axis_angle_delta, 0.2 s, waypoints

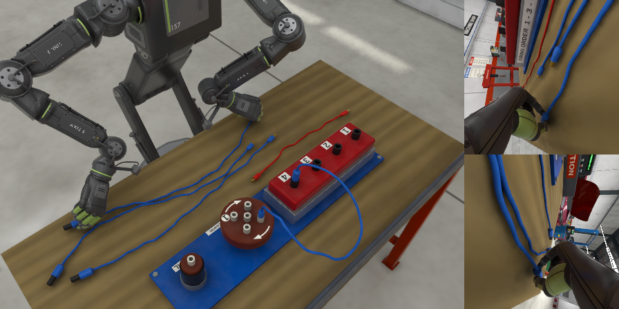R 306 -569 24, -29 -71 -64, 93 -36 -2, 4, tips 14 33 124, 18 61 126, 6 44 70, -10 41 62, -21 39 56. L 318 84 16, -26 59 -77, -92 -38 1, 1, tips 15 -35 124, 16 -59 125, 6 -43 71, -9 -40 63, -21 -39 57. Base. Camera 1037 -662 1004, -49 44 -76, 67 75 0

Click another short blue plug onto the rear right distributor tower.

right position: 0.9 1.7 2.4; gripper: 0.0; thumb: 0.5 2.8 -1.3; index: 0.3 -3.0 -1.4; middle: 0.0 0.0 -0.3; ring: 0.0 0.0 -0.3; little: 0.1 0.1 -0.1
left position: 0.2 0.2 0.9; rotation: -0.19 -0.88 0.43 1.2; gripper: 0.0; thumb: 0.1 -1.5 -0.5; index: 0.2 1.4 -0.5; middle: 0.0 0.0 -0.2; ring: 0.0 0.0 -0.2; little: 0.0 0.0 -0.2
base: 0.0 0.0 0.0
